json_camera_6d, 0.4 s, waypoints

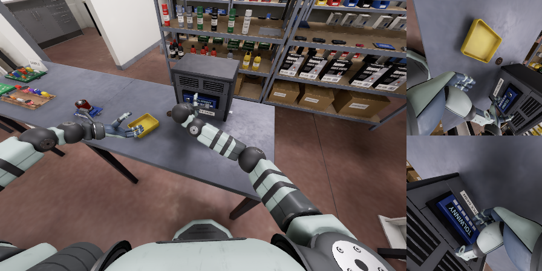R -30 -165 656, 19 -82 55, 3 56 83, 66, tips 13 0 104, 18 79 105, 4 78 105, -11 78 102. L -288 -61 572, 79 -55 26, -11 -55 -83, 74, tips 12 4 104, 18 -83 105, 3 -83 105, -10 -83 102. Base. Camera 571, 0 -61 -79
{"right": {"position": [-0.030, -0.165, 0.656], "rotation": [0.982, 0.140, -0.128, 0.028, 0.561, 0.827], "gripper": 0.066, "thumb": [0.013, 0.000, 0.104], "index": [0.018, 0.079, 0.105], "middle": [0.004, 0.078, 0.105], "ring": [-0.011, 0.078, 0.102]}, "left": {"position": [-0.288, -0.061, 0.572], "rotation": [-0.605, -0.627, 0.491, -0.107, -0.547, -0.830], "gripper": 0.074, "thumb": [0.012, 0.004, 0.104], "index": [0.018, -0.083, 0.105], "middle": [0.003, -0.083, 0.105], "ring": [-0.010, -0.083, 0.102]}, "base": [0.000, 0.000, 0.000]}

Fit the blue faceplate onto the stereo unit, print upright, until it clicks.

{"right": {"position": [-0.027, -0.186, 0.652], "rotation": [0.969, 0.191, -0.159, 0.042, 0.504, 0.863], "gripper": 0.065, "thumb": [0.013, 0.000, 0.104], "index": [0.018, 0.078, 0.105], "middle": [0.004, 0.078, 0.105], "ring": [-0.011, 0.079, 0.102]}, "left": {"position": [-0.288, -0.061, 0.572], "rotation": [-0.605, -0.627, 0.492, -0.107, -0.548, -0.830], "gripper": 0.074, "thumb": [0.012, 0.004, 0.104], "index": [0.018, -0.083, 0.105], "middle": [0.003, -0.083, 0.105], "ring": [-0.010, -0.083, 0.103]}, "base": [0.000, 0.000, 0.000]}
